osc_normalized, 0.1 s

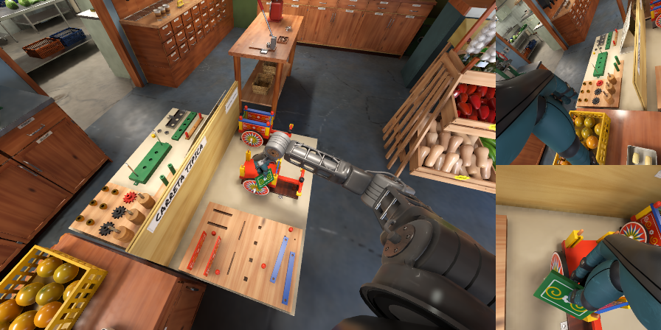R 461 -433 1101, -32 8 -95, 92 -20 -33, 1, tips 15 37 125, 24 52 126, 6 54 125, -10 43 56. L 420 401 1542, 0 0 -100, -88 47 0, 96, tips 15 12 123, 21 -106 124, 4 -106 125, -13 -107 122. Base. Head -48 55. Camera 209 -54 1805, 39 -43 -81, -74 -67 0

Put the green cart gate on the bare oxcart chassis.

[0.118, -0.030, 0.013, -0.002, -0.100, 0.129, 1.00, 0.000, 0.000, 0.000, 0.000, 0.000, 0.000, 0.000, 0.000, 0.000, 0.000, 0.000, 0.000, 0.000, 0.000, 0.000, 0.000, 0.000, 0.000, -1.00, 0.000, 0.000, 0.000, 0.000, 0.000, 0.000, 0.000, 0.000, 0.000, 0.000, 0.000, 0.000, 0.000, 0.000, 0.000, 0.000, 0.000]
